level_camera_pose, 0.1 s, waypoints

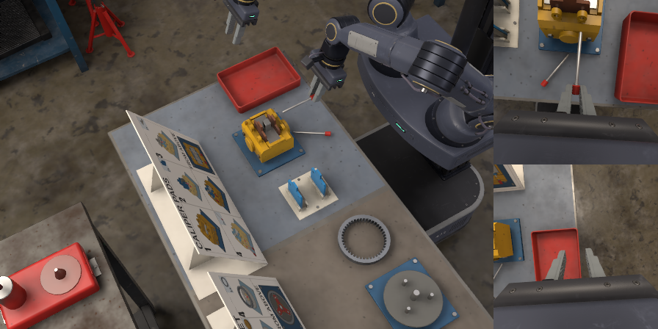R -123 1198 1116, -30 94 -16, -48 0 88, 34. L 98 1272 949, -29 94 -16, -47 0 88, 12. Base. Camera 1367, -6 86 50, 100 7 0
R469800529470594484452500588034 L524818487471594484453500588012 B500500500

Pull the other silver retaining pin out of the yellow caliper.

R469800529469594483452500588034 L524822486470595488465500594000
